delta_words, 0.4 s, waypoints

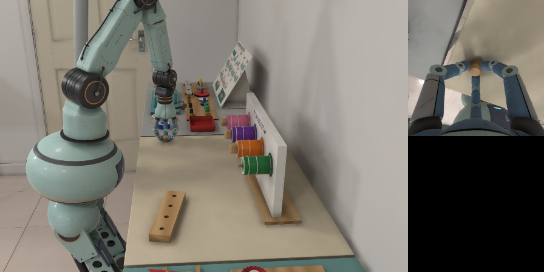R -153 708 1697, -1 100 0, 9 0 -100, 23, tips 0 -21 146, 16 9 146, -17 9 146. Base. Camera 729, 0 38 92, 100 -1 0

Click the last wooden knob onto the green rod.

R right 8 up 13 near 7 cw 1 tipright 1 close 15t500514494i482490490m518491491
